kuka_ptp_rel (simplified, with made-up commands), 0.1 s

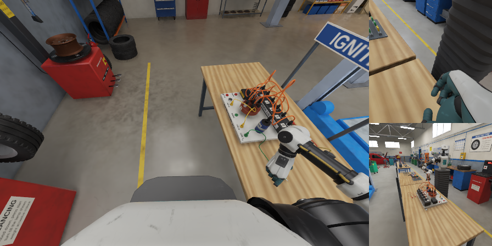R joints -21 67 116 85 -109 -96, 164 -445 129, -24 -34 -91, -66 74 -10, 14, tips 18 27 107, 17 68 108, 6 43 74, -10 40 66, -21 39 60. Torso joints 444. Base. Head -1 55. Camera 63 -9 736, 57 -1 -82, -2 -100 -1

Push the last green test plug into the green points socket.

PTP_REL {A1 -0.06, A2 0.08, A3 0.05, A4 0.05, A5 0.09, A6 0.03}
SET_base({forward 3.5, left -5.2, turn_left 2.64})
